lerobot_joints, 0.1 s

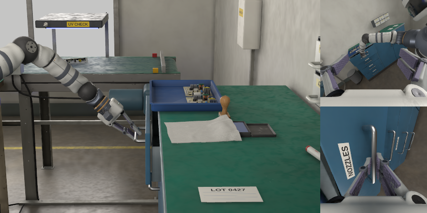R joints 147 30 -37 72 -51 -20 7, 396 -730 732, 1 -73 -69, 0 69 -73, 11. L joints 145 46 85 96 6 -62 83, 357 8 1090, -36 -93 -11, -83 37 -41, 120. Torso joints 331. Camera -1438 -782 1322, 97 -2 -26, -2 -100 0
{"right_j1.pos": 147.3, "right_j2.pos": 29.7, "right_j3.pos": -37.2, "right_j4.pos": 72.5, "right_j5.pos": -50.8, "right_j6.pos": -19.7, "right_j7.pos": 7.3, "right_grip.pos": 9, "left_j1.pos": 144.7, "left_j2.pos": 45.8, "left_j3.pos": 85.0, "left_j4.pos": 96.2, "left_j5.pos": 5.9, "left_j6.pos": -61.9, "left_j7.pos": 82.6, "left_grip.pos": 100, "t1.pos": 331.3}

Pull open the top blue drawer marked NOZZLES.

{"right_j1.pos": 147.9, "right_j2.pos": 18.1, "right_j3.pos": -40.5, "right_j4.pos": 85.2, "right_j5.pos": -49.2, "right_j6.pos": -16.0, "right_j7.pos": 15.5, "right_grip.pos": 0, "left_j1.pos": 144.7, "left_j2.pos": 45.9, "left_j3.pos": 85.0, "left_j4.pos": 96.2, "left_j5.pos": 5.9, "left_j6.pos": -61.9, "left_j7.pos": 82.6, "left_grip.pos": 100, "t1.pos": 331.4}
